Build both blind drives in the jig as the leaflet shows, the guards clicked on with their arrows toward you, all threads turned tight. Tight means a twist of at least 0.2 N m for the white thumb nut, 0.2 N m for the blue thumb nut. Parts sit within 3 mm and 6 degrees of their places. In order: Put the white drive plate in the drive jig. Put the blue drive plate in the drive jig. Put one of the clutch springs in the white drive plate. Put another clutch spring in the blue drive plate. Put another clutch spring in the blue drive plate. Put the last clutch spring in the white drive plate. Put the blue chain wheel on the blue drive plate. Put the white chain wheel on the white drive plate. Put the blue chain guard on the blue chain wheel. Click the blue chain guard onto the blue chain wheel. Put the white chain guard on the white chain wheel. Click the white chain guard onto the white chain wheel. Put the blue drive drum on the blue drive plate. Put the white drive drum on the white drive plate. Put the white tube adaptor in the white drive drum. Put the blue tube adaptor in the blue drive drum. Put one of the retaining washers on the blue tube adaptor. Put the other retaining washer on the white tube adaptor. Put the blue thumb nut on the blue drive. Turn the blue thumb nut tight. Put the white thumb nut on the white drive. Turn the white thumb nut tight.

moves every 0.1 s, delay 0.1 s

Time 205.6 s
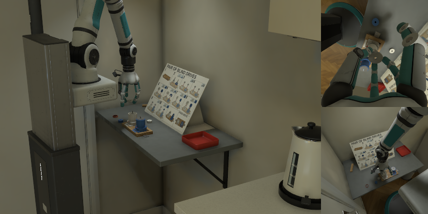C518 R460660779500600501600500509037t500479651i582474647m517524650r483524650l418474647e436508736

R504501488499490500500
R502502494499495500500
R501502496
R500501497500499500500
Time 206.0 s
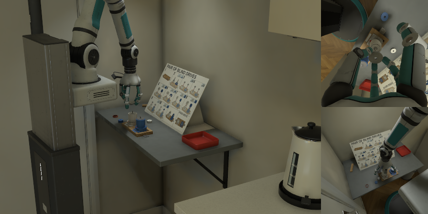C518 R460661777500600500599500516037t500479651i582474647m517524650r483524650l418474647e437508736

hold
hold
hold
hold
